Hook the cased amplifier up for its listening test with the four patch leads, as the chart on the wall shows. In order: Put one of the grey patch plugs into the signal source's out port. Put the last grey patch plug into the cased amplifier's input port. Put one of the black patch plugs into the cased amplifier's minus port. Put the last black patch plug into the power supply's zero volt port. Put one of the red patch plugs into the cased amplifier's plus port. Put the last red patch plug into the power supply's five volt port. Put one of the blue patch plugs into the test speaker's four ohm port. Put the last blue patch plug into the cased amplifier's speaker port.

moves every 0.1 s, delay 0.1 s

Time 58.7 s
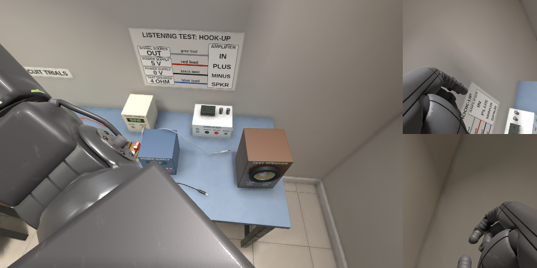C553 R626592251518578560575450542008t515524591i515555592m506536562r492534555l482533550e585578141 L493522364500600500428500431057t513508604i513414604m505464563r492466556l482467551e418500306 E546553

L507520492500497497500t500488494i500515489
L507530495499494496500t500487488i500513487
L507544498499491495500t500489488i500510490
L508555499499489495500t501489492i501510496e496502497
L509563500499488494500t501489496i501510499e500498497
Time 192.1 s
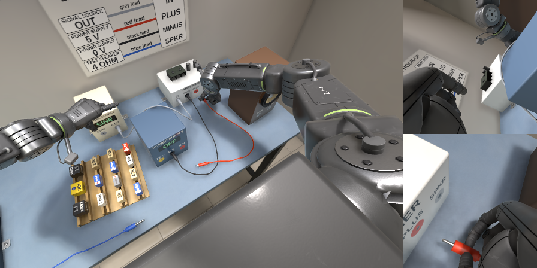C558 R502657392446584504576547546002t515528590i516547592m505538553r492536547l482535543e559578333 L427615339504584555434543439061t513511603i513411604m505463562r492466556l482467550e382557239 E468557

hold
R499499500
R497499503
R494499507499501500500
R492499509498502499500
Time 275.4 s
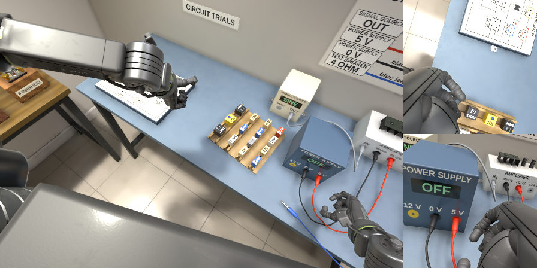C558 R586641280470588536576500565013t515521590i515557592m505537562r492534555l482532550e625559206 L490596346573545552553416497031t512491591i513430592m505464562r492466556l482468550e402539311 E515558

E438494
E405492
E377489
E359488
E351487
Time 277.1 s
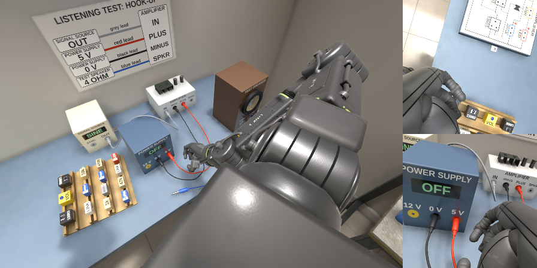C552 R487643330456588485467500595013t515521590i515557592m505537562r492534555l482532550e570561339 L390598265479545587522416549031t512491591i513430592m505464562r492466556l482468550e390540170 E447552

R501514487501500497500
R501525478502500495500
R502532472502500493500
R502532472502500493500
R501526477502500495500
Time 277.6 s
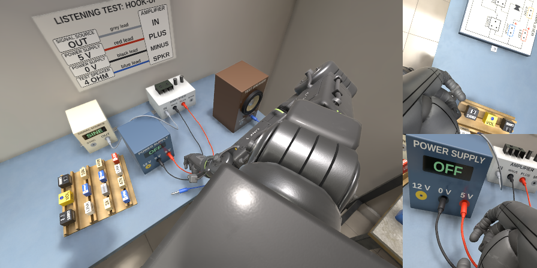C552 R487652322462592487467500595013t515521590i515557592m505537562r492534555l482532550e569574336 L390598265479545587522416549031t512491591i513430592m505464562r492466556l482468550e390540170 E447552

R501516485501500497500
hold
hold
hold
hold
R497504498
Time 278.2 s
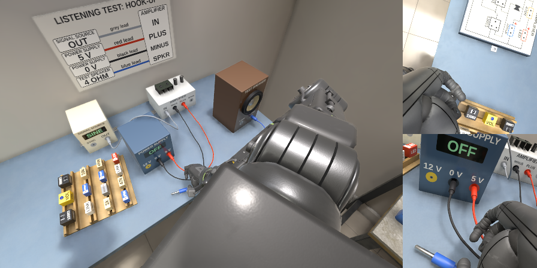C552 R488657318464593488468500595013t515521590i515557592m505537562r492534555l482532550e568580334 L390598265479545587522416549031t512491591i513430592m505464562r492466556l482468550e390540170 E447552

R494509496500501500500
R490516494500502500500
R489521493500503500500
R491522494
R494521496
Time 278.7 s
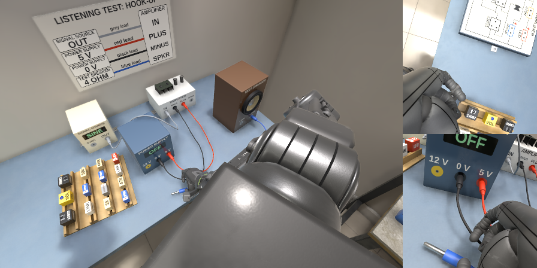C552 R484663316464593489470500595013t515521590i515557592m505537562r492534555l482532550e566588330 L390598265479545587522416549031t512491591i513430592m505464562r492466556l482468550e390540170 E447552

R498516497
R500511498
R501506499
hold
hold
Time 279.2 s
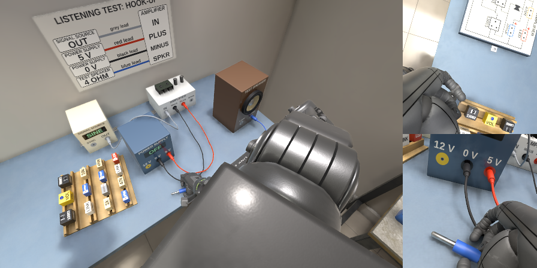C552 R483668316464593489470500595014t515521590i515558592m505537562r492534555l482532550e565592329 L390598265479545587522416549031t512491591i513430592m505464562r492466556l482468550e390540170 E447552

hold
R500501499t500502500i500497500
R500502499500501500500t500505500i500495500
Ri500495500
R500501499i501495500
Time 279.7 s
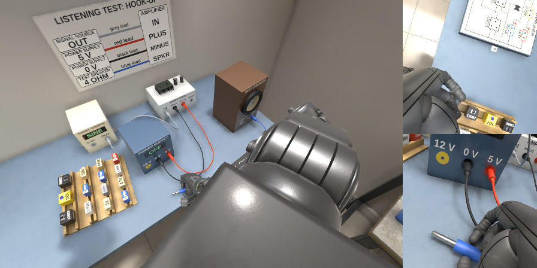C552 R483669316464593489471500596008t515525590i515553592m505536561r492534555l482532550e565592328 L390598265479545587522416549031t512491591i513430592m505464562r492466556l482468550e390540170 E447552

Rt500502500i501495500
Rt499500500i501495500
Rt499497500i500495500
Rt500501499i500497498
Rt501507497i501493496m500500499r500500498l500501498
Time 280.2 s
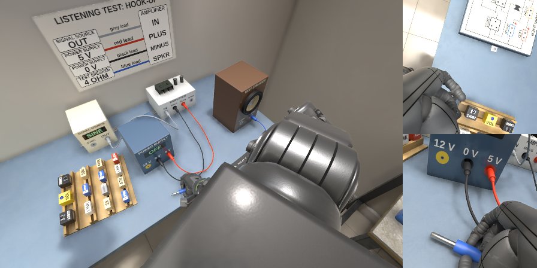C552 R483669316464593489471500596006t514524590i515548592m505536561r492534555l482532550e565592328 L390598265479545587522416549031t512491591i513430592m505464562r492466556l482468550e390540170 E447552

Rt501512496i502491494m500500497l500500498
Rt501512495i502490494r500500497
Rm500500497l501500498
Rm500500497r500500498
Ri501490494r500500498l501500498
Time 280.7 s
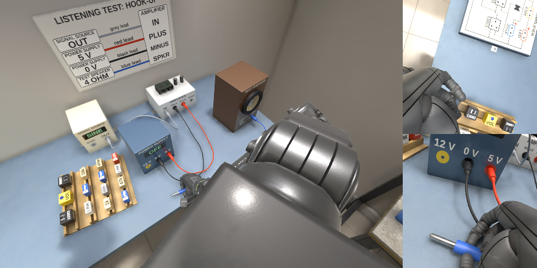C552 R483669316464593489471500596003t514527590i517547591m505537558r492534552l483533547e565593328 L390598265479545587522416549031t512491591i513430592m505464562r492466556l482468550e390540170 E447552

Rt502511495i501489494m500500497r500500498l500500498
hold
Rm500500498r500500498l500500498
hold
R501498499
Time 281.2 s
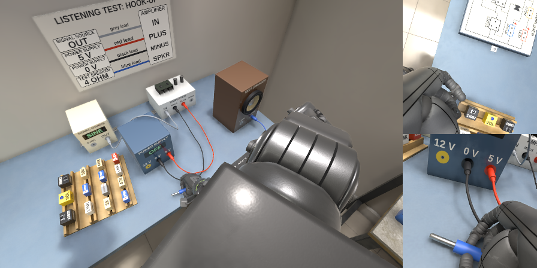C552 R483669316464593489471500596002t514527590i516547591m505537554r492533550l482533545e565593328 L390598265479545587522416549031t512491591i513430592m505464562r492466556l482468550e390540170 E447552

R501496499m500501499r500501499l500501499
R501491501500501500500
R501485503499504500500
R502479507498508500500r499501499l500501499
R503473511497513501500
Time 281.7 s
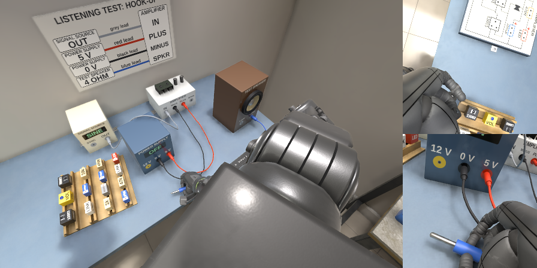C552 R483665316464593489473501596003t514527590i516547591m505538553r492534548l482534543e565591329 L390598265479545587522416549031t512491591i513430592m505464562r492466556l482468550e390540170 E447552

R506470519496518501500e501482512
R508469527495522501500
R512472535495525501500r500501499
R514476542495527501500
R517481548496527501500
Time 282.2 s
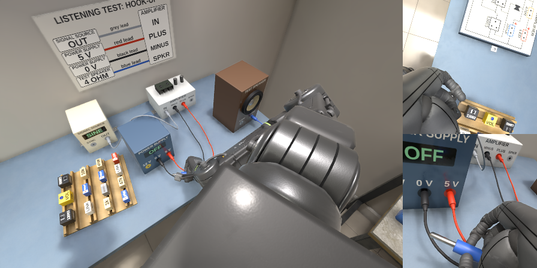C552 R487652329460591495506508599003t514527590i516547591m505538553r491536547l482535543e566581334 L390598265479545587522416549031t512491591i513430592m505464562r492466556l482468550e390540170 E447552

R519485552496527501500
R520488555497527501500
R520489556497526501500
R519490556497526501500
R518491556497526501500
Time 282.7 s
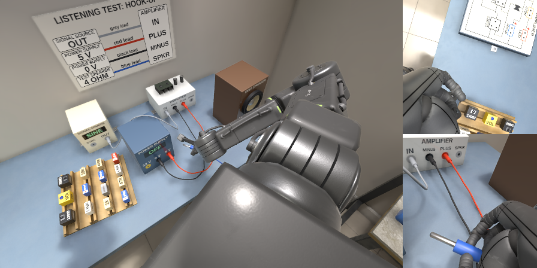C552 R495647352458591506543514589003t514527590i516547591m505538553r491536547l482535543e568569338 L390598265479545587522416549031t512491591i513430592m505464562r492466556l482468550e390540170 E447552

R516493556497525501500
R513497556497524501500
R508501556497522502500
R504507556497521502500
R500512555497520503500
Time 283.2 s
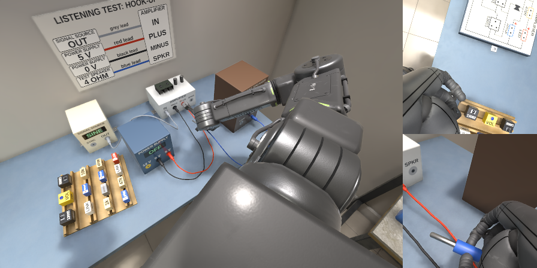C552 R499647374460590514568519571003t514527590i516547591m505538553r491536547l482535543e566567339 L390598265479545587522416549031t512491591i513430592m505464562r492466556l482468550e390540170 E447552

R497515554497519503500e476534501
R495516550497517503500e473533501
R495514543498514502500e471529502
R496511534499511501500
R497508524500508501500
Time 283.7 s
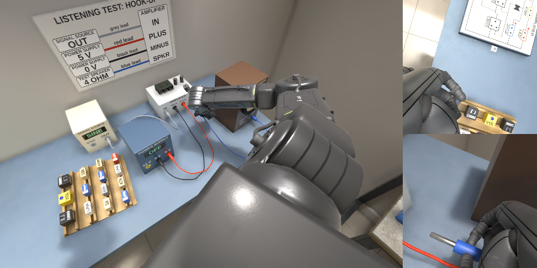C552 R498653397461590520583525549003t514527590i516547591m505538553r491536547l482535543e556581340 L390598265479545587522416549031t512491591i513430592m505464562r492466556l482468550e390540170 E447552

R498505515500505501500
hold
hold
hold
R500499499
hold
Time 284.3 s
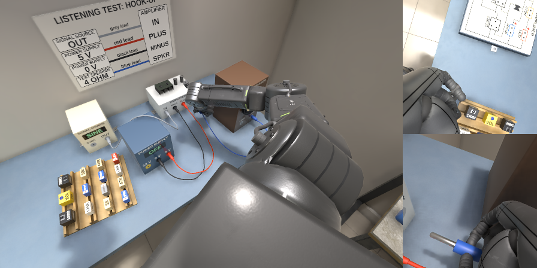C552 R497655402461589522585526545003t514527590i516547591m505538553r491536547l482535543e552584340 L390598265479545587522416549031t512491591i513430592m505464562r492466556l482468550e390540170 E447552

R500500500
R497504506499499499500
R494508513498498498500
R492512518497497498500
R491513519497496498500
R494509513
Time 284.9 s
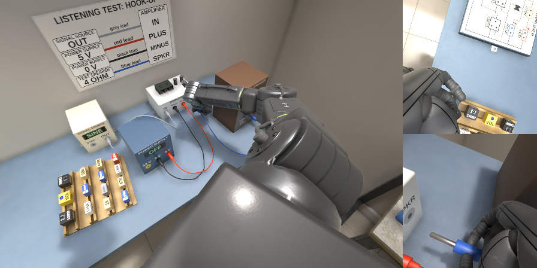C552 R495659407462591518584526547003t514527590i516547591m505538553r491536547l482535543e545588340 L390598265479545587522416549031t512491591i513430592m505464562r492466556l482468550e390540170 E447552

R497504506499498499500
R500500501
hold
hold
hold
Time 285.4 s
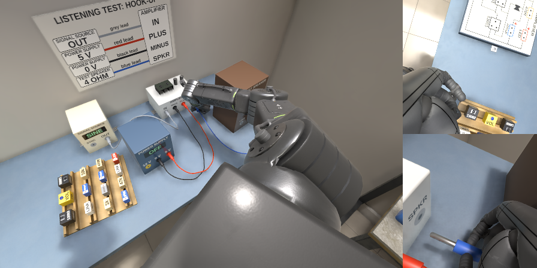C552 R494660409463591516584526548003t514527590i516547591m505538553r491536547l482535543e542589340 L390598265479545587522416549031t512491591i513430592m505464562r492466556l482468550e390540170 E447552

R500499501
R500499504
R501499508
R501499510
R500498511
R499498511501501501500
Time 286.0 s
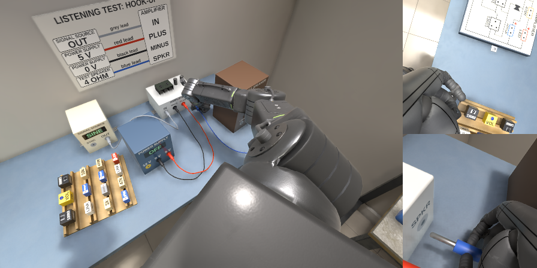C552 R495660411463591516584526548003t514527590i516547591m505538553r491536547l482535543e541589341 L390598265479545587522416549031t512491591i513430592m505464562r492466556l482468550e390540170 E447552

R499498509
R498499507
R498499504
R499499502
hold
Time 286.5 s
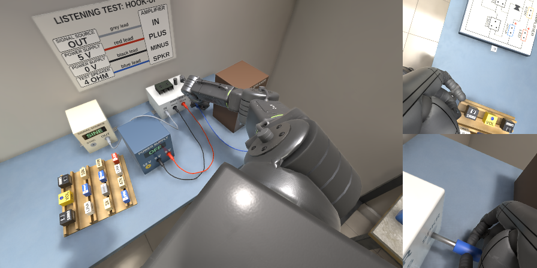C552 R494660415462591517584526548003t514527590i516547591m505538553r491536547l482535543e536590341 L390598265479545587522416549031t512491591i513430592m505464562r492466556l482468550e390540170 E447552

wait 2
R500499499
hold
Rt502516492i503485490
R500499500t502518491i503483489
R499498501t503518490
R498498502
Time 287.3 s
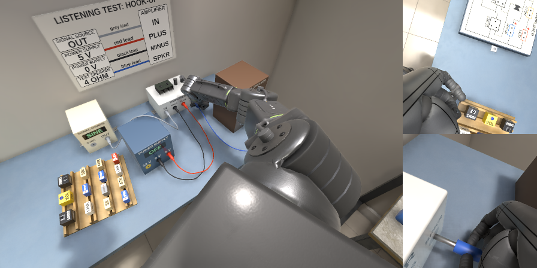C552 R494660416462591517584526548003t514527590i516547591m505538553r491536547l482535543e536590341 L390598265479545587522416549031t512491591i513430592m505464562r492466556l482468550e390540170 E447552

R497499503
R496499504
R495499506
R494498507
R493499508
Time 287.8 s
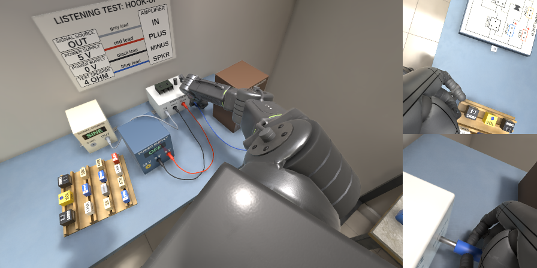C552 R492660418462591517584526548002t514527590i516547592m505538553r491536547l482535543e531590342 L390598265479545587522416549031t512491591i513430592m505464562r492466556l482468550e390540170 E447552

R493499507
R493498507
R492498508
R491499509
R492499508
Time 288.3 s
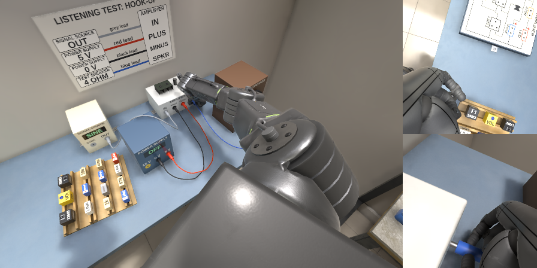C552 R490660421462591517584526547002t513528590i516547592m505538553r491536547l482535543e524590342 L390598265479545587522416549031t512491591i513430592m505464562r492466556l482468550e390540170 E447552

R493499505
R494498504
R494498505500499500500
hold
hold
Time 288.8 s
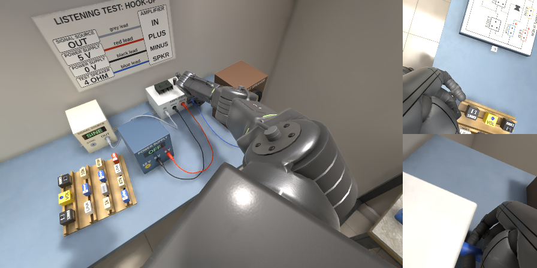C552 R488660423463591517584526547002t511528589i516548592m505538553r491536547l482535543e521589343 L390598265479544587522415549031t512491591i513430592m505464562r492466556l482468550e389540171 E447552

hold
hold
R494498504
R493498505
hold
hold
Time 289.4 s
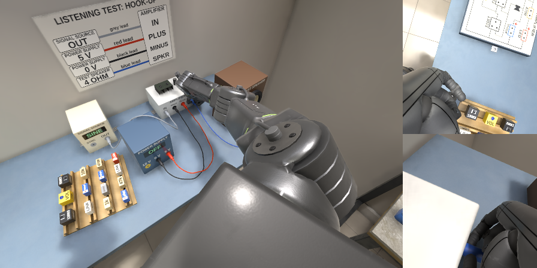C552 R488660423463591517584526547002t510528589i515548592m505538553r491536547l482535543e520589343 L390598265479544587522415549031t512491591i513430592m505464562r492466556l482468550e389540171 E447552

hold
hold
R495499503
R497499501
R499499499
R501499498
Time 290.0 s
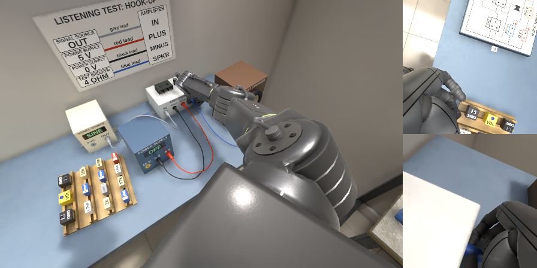C552 R488660423463591517584526547001t510529589i515548592m505538553r491536547l482535543e520589343 L390598265479544587522415549031t512491591i513430592m505464562r492466556l482468550e390540171 E447552

R502499497
R502499496
hold
hold
hold
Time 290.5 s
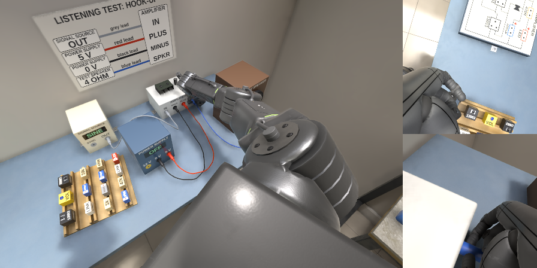C552 R490660421462591517584526548002t512528589i516548592m505538553r491536547l482535543e525589342 L390598265479545587522416549031t512491591i513430592m505464562r492466556l482468550e390540169 E447552

hold
Rt502509496i502490495
Rt499500500i500499500
Rt500499500i498501500
Rt500499500i496501499
Rt500498500i498501499
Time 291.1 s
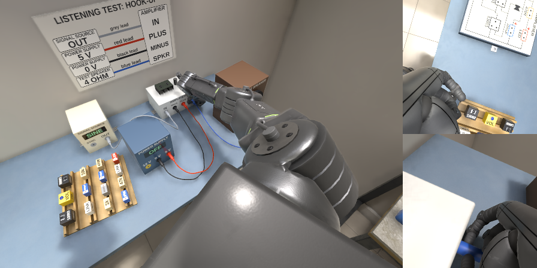C552 R490660421462591517584526548004t512527590i517549593m505538553r491536547l482535543e525589342 L390598265479545587522416549031t512491591i513430592m505464562r492466556l482468550e390540170 E447552

Rt500497500i500502499
Rt501494500i499507499m500499503r500500502l500500502
Rt502496500m500499506r500499503l500499503
Rt502500501i499504500m500499507r500498506l500498505
Ri499500500m500500505l500499503
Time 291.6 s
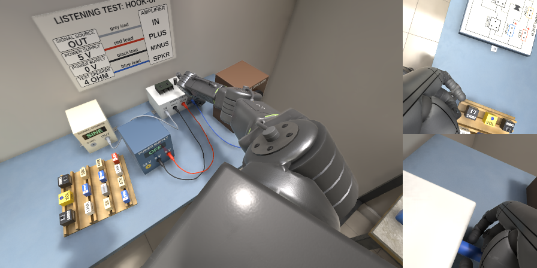C552 R490660421462591516584526548013t513521590i515556592m505536557r492535549l482534545e526589342 L390598265479545587522416549031t512491591i513430592m505464562r492466556l482468550e390540170 E447552

Rm500500504r500500503l500500503
Rm500500502r500500502
Rm500500502r500500502
Rm500501502l501500501
Rr500500501
Rm499501502r500500501
R502498498l500500501
R503494495
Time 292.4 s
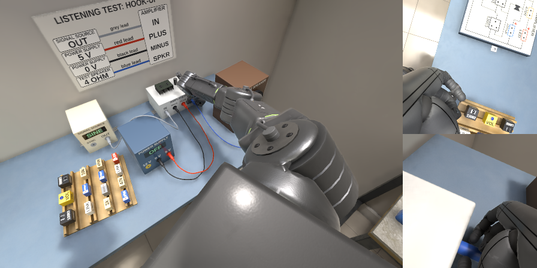C552 R490660421462591516584526548010t514523591i514556592m505537562r492534555l482533549e526589342 L390598265479545587522416549031t512491591i513430592m505464562r492466556l482468550e390540170 E447552

R505488490m500500502
R508480485m500500501
R510475481m500500499
R511473479e538485502
R510475480
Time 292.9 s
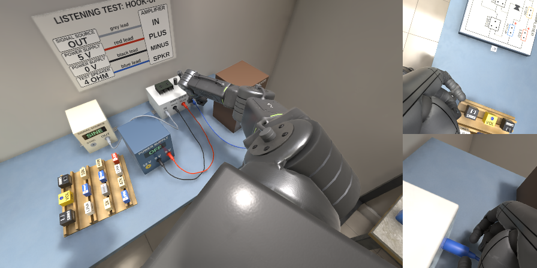C552 R492653416462591517584526548010t514523591i514556592m505537563r492534556l482533550e539587342 L390598265479545587522416549031t512491591i513430592m505464562r492466556l482468550e390540169 E447552

R508480483
R505486488
hold
hold
hold
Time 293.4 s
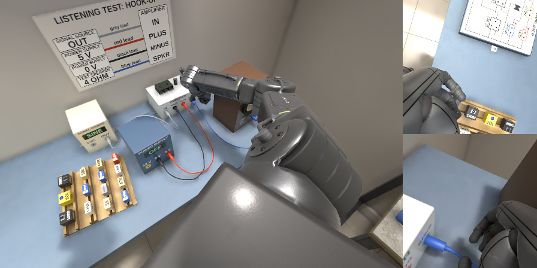C552 R494647412462591517584526548010t514523591i514556592m505537562r492534556l482533550e546583343 L390598265479545587522416549031t512491591i513430592m505464562r492466556l482468550e390540170 E447552

hold
R501495493501498500500t500494501i500505500
R502491487502496500500t499489500i499511500
R503484478504493500500t498489501i498513500
R503478469506490500500t498491500
R504470458508486500500
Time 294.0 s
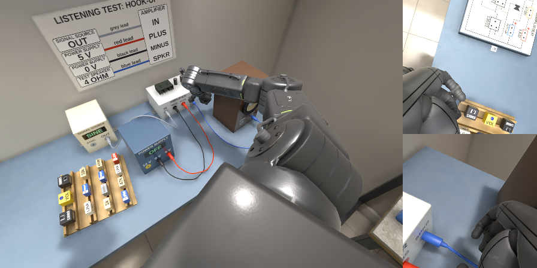C552 R495644407462591517581524553026t513513592i513567592m505537562r492534556l482533550e553579342 L390598265479545587522416549031t512491591i513430592m505464562r492466556l482468550e390540169 E447552

R505464449510482500500
R505461442510480500500t500499500
R505459439510479500500t501499500
R505459438510479499500
R505461440510479499500
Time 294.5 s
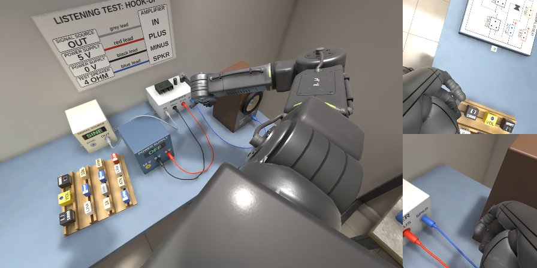C552 R497629386457588521565514575031t513509591i513570592m505537562r492534556l482533550e568555340 L390598265479545587522416549031t512491591i513430592m505464562r492466556l482468550e390540170 E447552

R504465446509481500500
R504470454507484500500
R504477465505488500500
R503483475504492500500
R502490486502495500500
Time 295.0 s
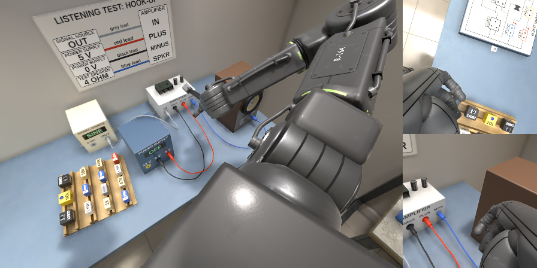C552 R498616366453586520546504589032t513509591i513570592m505537562r492534556l482533550e570536337 L390598265479545587522416549031t512491591i513430592m505464562r492466556l482468550e390540170 E447552

R501495493
hold
hold
hold
hold
